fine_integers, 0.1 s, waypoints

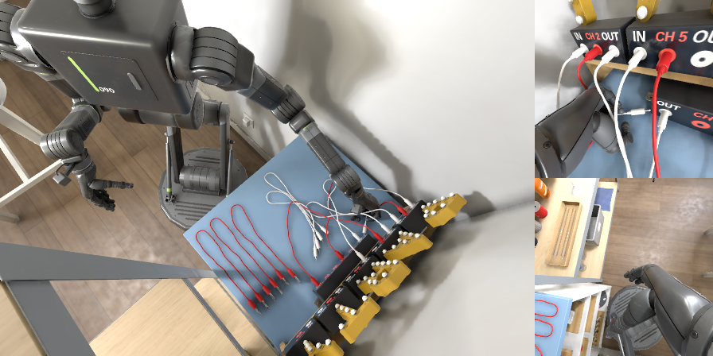R 263 -88 122, 4 69 -72, 53 -62 -58, 96, tips 15 -12 123, 21 106 124, 4 106 125, -13 107 122, -28 104 102. L 217 724 4, 42 4 -91, 10 -100 0, 8, tips 17 -30 107, 18 -63 108, 6 -43 74, -10 -41 66, -21 -39 59. Base. Camera 449 380 940, -35 -1 -94, -11 99 3
26300,-8817,12157,-23064,-6432,-3103,9600,1501,-1208,12305,2110,10569,12423,396,10636,12531,-1253,10674,12161,-2815,10440,10220,21749,72444,435,-30420,-1513,-6784,787,1713,-3045,10661,1769,-6333,10761,641,-4330,7417,-991,-4061,6608,-2099,-3877,5937,0,0,0

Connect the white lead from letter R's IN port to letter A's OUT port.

26347,-8799,12148,-23067,-6431,-3097,9600,1492,-1200,12307,2112,10562,12425,393,10631,12533,-1256,10666,12164,-2816,10434,10224,23597,73410,399,-30834,1283,-6902,923,1719,-2945,10668,1697,-6418,10755,635,-4403,7387,-995,-4063,6625,-2068,-3880,5937,8,7,-5
